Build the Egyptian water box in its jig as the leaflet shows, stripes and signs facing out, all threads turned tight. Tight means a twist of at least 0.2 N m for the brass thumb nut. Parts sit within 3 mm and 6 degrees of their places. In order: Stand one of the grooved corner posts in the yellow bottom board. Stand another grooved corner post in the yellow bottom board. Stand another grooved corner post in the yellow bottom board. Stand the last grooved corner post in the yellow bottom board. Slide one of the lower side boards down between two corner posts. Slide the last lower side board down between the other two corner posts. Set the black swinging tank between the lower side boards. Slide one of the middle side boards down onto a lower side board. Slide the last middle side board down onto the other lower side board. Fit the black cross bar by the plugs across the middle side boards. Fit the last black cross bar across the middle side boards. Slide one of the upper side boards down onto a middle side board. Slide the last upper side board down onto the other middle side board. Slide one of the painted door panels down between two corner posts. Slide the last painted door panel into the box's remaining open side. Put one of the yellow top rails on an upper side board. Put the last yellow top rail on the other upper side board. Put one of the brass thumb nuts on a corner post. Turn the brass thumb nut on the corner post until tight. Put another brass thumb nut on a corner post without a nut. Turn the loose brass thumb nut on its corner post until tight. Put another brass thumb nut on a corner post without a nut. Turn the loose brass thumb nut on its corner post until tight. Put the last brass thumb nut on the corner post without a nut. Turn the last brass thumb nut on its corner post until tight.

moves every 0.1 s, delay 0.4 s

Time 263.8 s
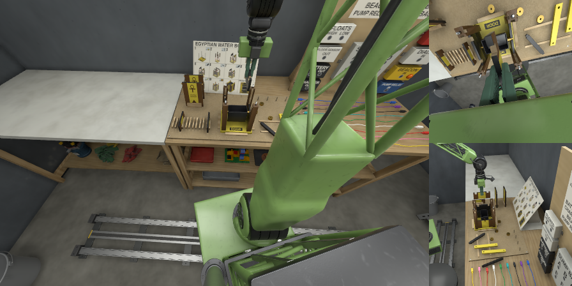C554 R539585395499600500600501494008e538462296

R500510500
hold
R500500500
hold
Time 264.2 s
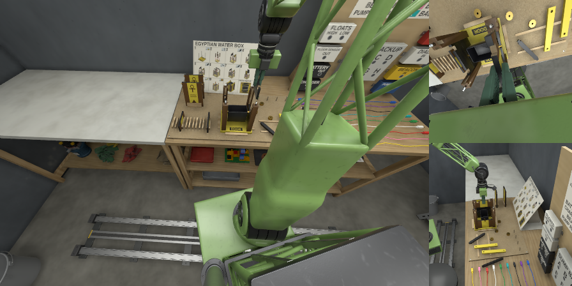C554 R546597396500600500600500493008e540463304

hold
hold
hold
R499505500
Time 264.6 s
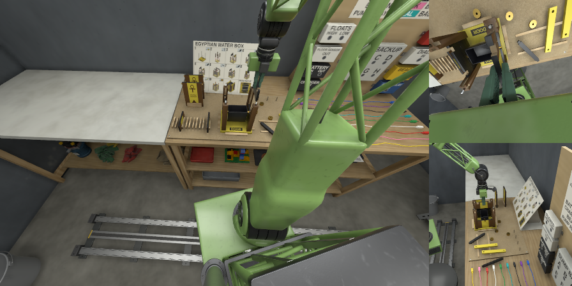C554 R546598396500600500600500493008e540464305

R499510500
R499511500
R500509500
R500508500
R500508500
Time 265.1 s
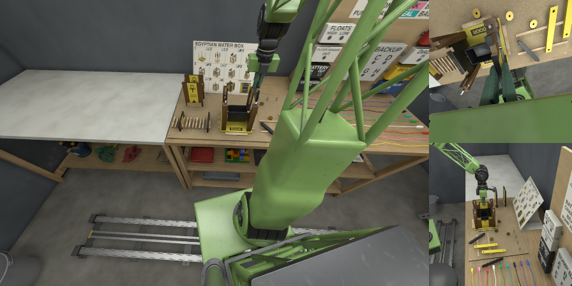C554 R546600396500600500600500493008e540464306

R500505500
hold
hold
hold
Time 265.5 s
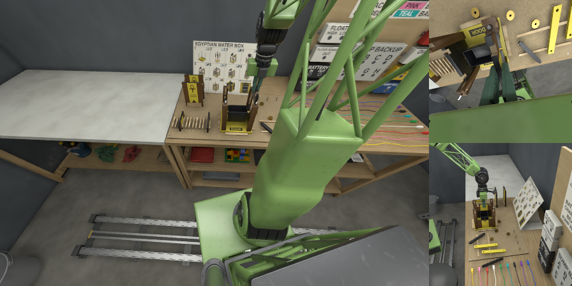C554 R546604396500600500600500493008e540464309

hold
R500507500
R500516500
R500528500
R500535500
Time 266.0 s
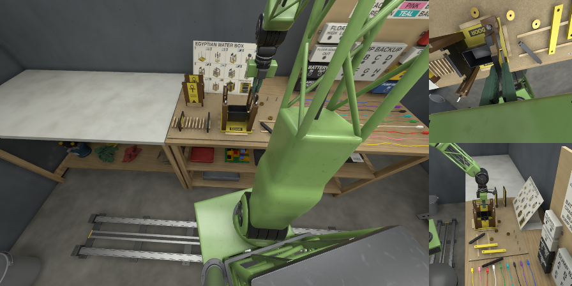C554 R546604396500600500600500493008e540465309

R500536500
R500531500
R500522500
R500514500
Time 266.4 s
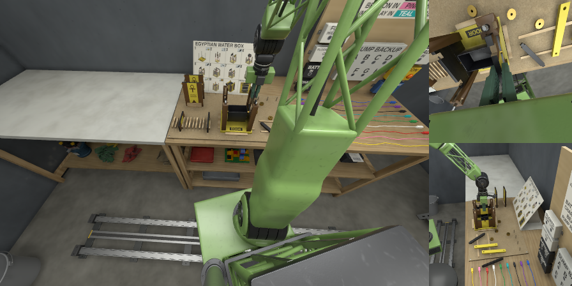C554 R546615396500600500600500493008e541467318

R500506499
hold
hold
hold
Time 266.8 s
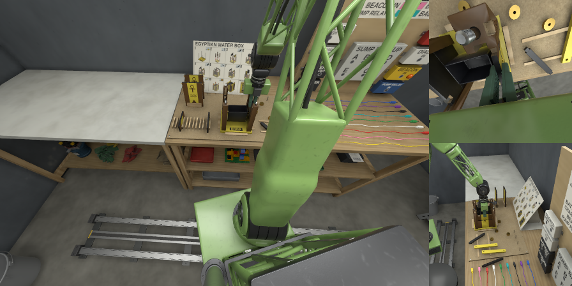C554 R546625396500600500600500493008e541469327

hold
R500502501500500500513
hold
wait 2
R500496500
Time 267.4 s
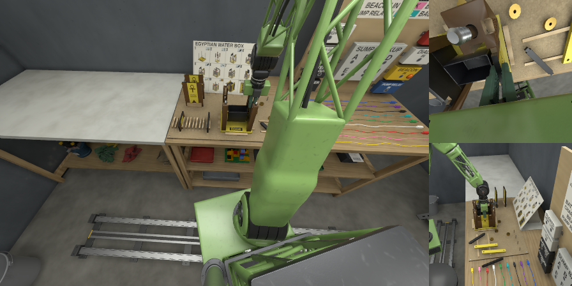C554 R546625396500600500600500493009e541470327

R500490500
R500482500
R500474500
R500473499
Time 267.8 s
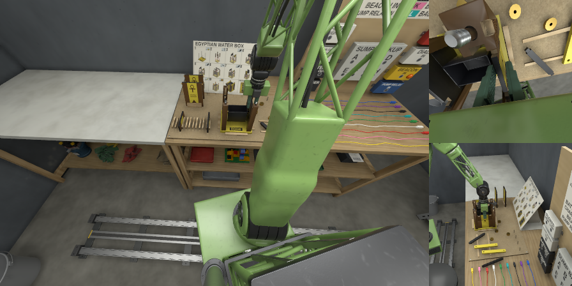C554 R546626396500600500600500493021e541470327

R500478500
R500488500
R500495500
hold
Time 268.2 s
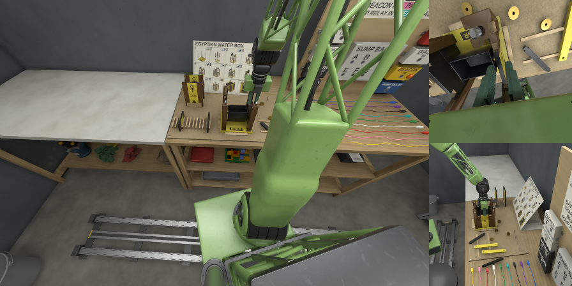C554 R546617396500600500600500493021e541467318

hold
hold
B500500496
B500500486
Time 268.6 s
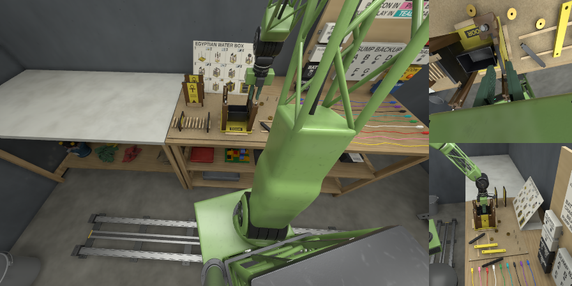C554 R546612396500600500600500493021e541466315

B500500471
B500500456
B500500443
B500500435
B500500430
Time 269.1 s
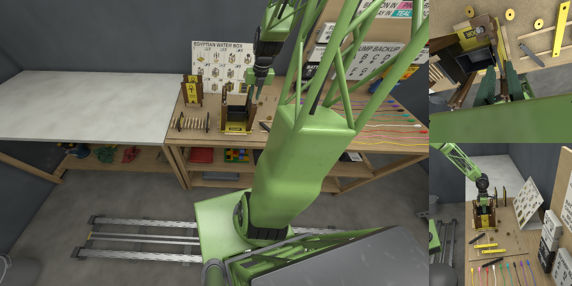C554 R546612396500600500600500493021e541466315

B500500429
B500500431
B500500436
B500500446
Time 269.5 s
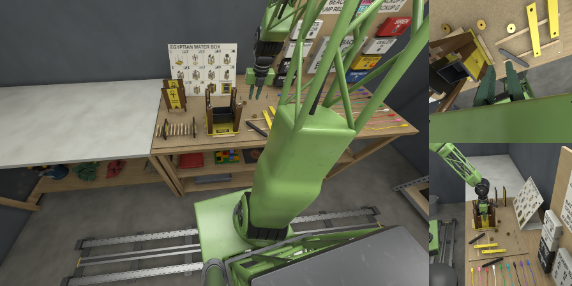C554 R546612396500600500600500493021e542466315

B500500458
B500500473
B500500488
hold
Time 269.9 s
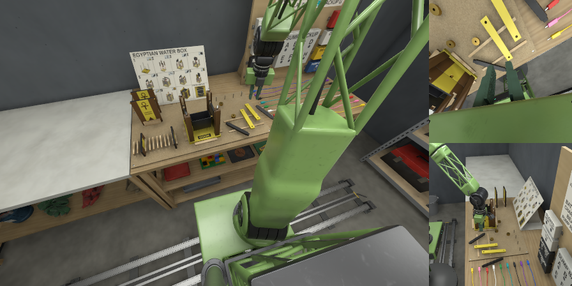C554 R546612396500600500600500493021e542466315

hold
hold
hold
R502504505500496500510
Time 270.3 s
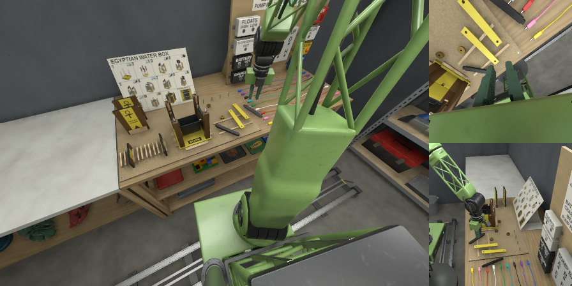C554 R546612396500600500600500493021e541466315

R504510511500492499500
R507519519500486498500
R509525525500479497500
R511530531501475497500
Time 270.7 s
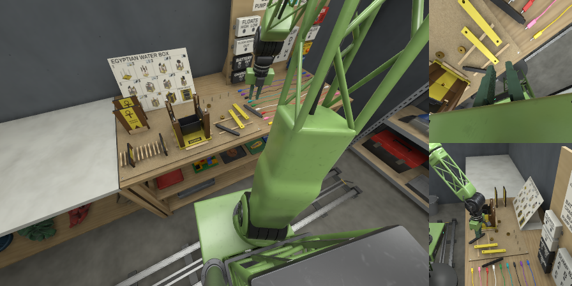C554 R546612396500600500600500494021e541466316

R511532533501474497500
R512532535501473497500
R512533534502473497500
R510533528502478498500
